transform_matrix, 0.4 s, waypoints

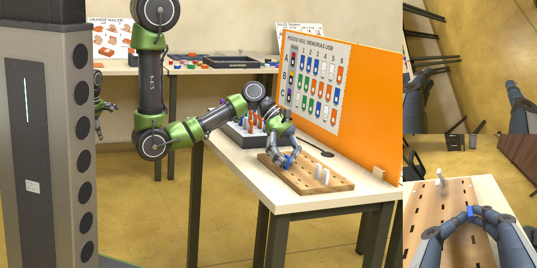R 170 -604 804, -68 -38 -62, -55 83 10, 5, tips 0 -11 145, 12 11 146, -12 11 146. L 510 221 700, 72 0 -69, -69 0 -72, 126, tips 0 75 145, 12 -74 147, -12 -74 147. Base. Camera -1029 -807 1263, 89 34 -31, 38 -93 5
right matrix: -0.481 -0.548 -0.685 0.170 -0.409 0.831 -0.377 -0.604 0.776 0.098 -0.623 0.804; gripper: 0.005; thumb: 0.000 -0.011 0.145; index: 0.012 0.011 0.146; middle: -0.012 0.011 0.146
left matrix: 0.000 -0.693 0.721 0.510 -1.000 -0.001 -0.001 0.221 0.001 -0.721 -0.693 0.700; gripper: 0.126; thumb: 0.000 0.075 0.145; index: 0.012 -0.074 0.147; middle: -0.012 -0.074 0.147
base: 0.000 0.000 0.000

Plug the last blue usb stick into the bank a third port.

right matrix: -0.481 -0.548 -0.685 0.170 -0.409 0.831 -0.377 -0.604 0.776 0.098 -0.623 0.834; gripper: 0.000; thumb: 0.000 -0.003 0.142; index: 0.012 0.005 0.144; middle: -0.012 0.005 0.144
